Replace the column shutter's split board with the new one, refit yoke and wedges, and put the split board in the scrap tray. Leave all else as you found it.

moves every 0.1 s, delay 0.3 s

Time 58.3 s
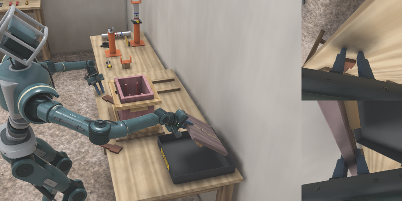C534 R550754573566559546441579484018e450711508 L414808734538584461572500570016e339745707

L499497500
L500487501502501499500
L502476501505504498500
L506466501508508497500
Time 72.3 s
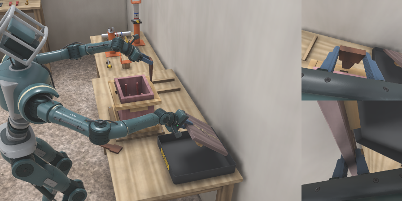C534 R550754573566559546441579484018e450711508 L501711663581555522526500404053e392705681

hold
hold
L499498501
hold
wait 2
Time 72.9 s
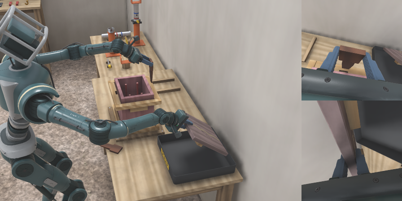C534 R550754573566559546441579484018e450711508 L501711663581554521526500403053e392705681

L497509500
L495520499
L496526500501500500500e496512506
L497526499501500501500e497509504
L498528499
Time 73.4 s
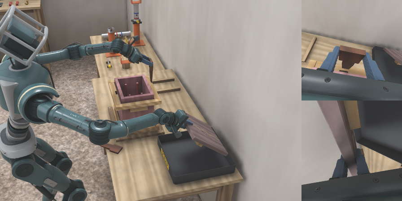C534 R550754573566559546441579484018e450711508 L500713663581554521526500403053e391707682

L498532500
L499535501
L499537500
L499533499
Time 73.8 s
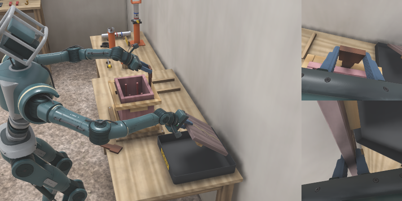C534 R550754573566559546441579484018e450711508 L499728663581555522526501403053e389713684

L499527499
L499514500
L499504500
hold
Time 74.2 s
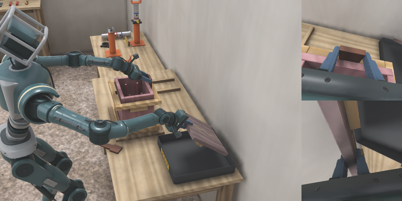C534 R550754573566559546441579484018e450711508 L500741663581555522526501403053e388720683

hold
L499501500500500500522
hold
hold
hold
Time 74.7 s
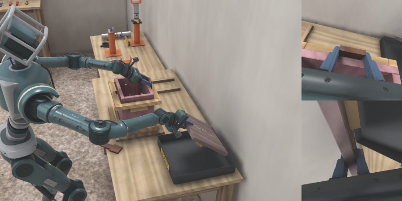C534 R550754573566559546441579484018e450711508 L500743663581554522526501403053e388721684

hold
hold
L494495498
L483488495500500501500
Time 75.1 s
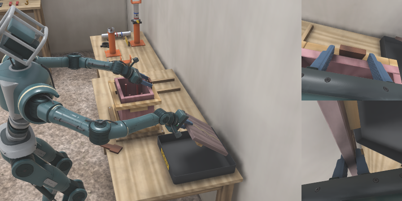C534 R550754573566559546441579484018e450711508 L499743663581554522526501403075e388721684

L470482489500501503500
L461480479500504505500
L458483471501505507500
L457488465501504509500
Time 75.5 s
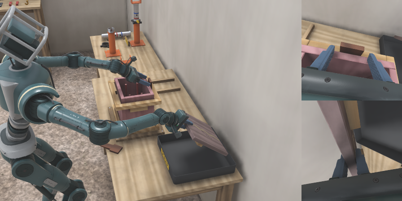C534 R550754573566559546441579484018e450711508 L493739660580556521525501403075e385720687

L457493462500504510500
L457496460500504509500
L458501460500505509500
L458506459499505510500
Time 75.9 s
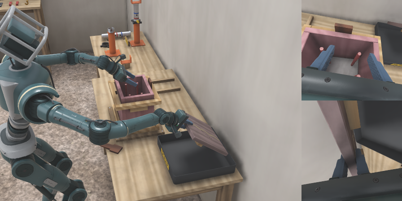C534 R550754573566559546441579484018e450711508 L472734644573566516517505402075e384717690

L459511459498506511510
L460517459498507511500
L463524460498508510500
L467531462498509510500
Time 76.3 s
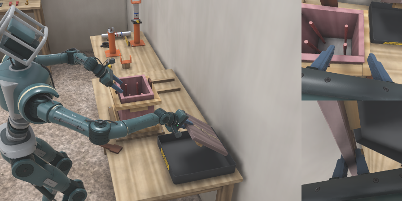C534 R550754573566559546441579484018e450711508 L457736629565575511510505401078e387716687

L474538466498510510500
L483545468498512509500e500526486
L492549471499513508500
L500550474500514507500
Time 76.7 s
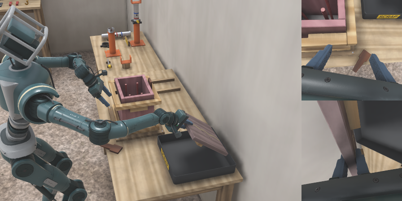C534 R550754573566559546441579484018e450711508 L443750613554584501496503400085e389722681

L506549476501514506500
L510549478501513505500
L513549479501512505500
L515549481501511505500
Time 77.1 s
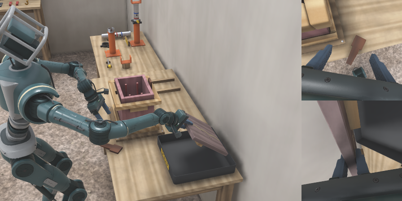C534 R550754573566559546441579484018e450711508 L443774600542590490474502404085e389732674

L514543485501509505500
L511533490501506504500
L507520494500503502500
L502509498500501501500
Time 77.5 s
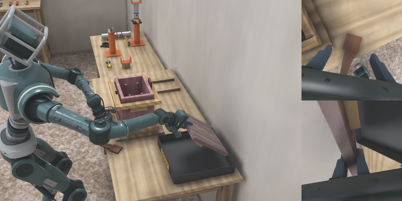C534 R550754573566559546441579484018e450711508 L448792593534593486460501408085e390738664

hold
hold
hold
L503507501
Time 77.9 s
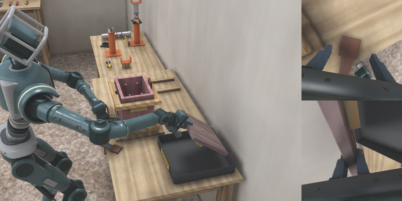C534 R550754573566559546441579484018e450711508 L450798591531594486458500409085e391739660

L506516501500500500487
L506521500
L505520498
L505517498
L504514498
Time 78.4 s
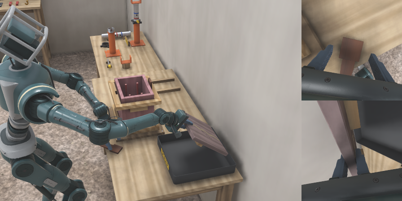C534 R550754573566559546441579484018e450711508 L452804592531594486458500409072e390741658

L502507499
hold
L500500500
L500500500500500500460
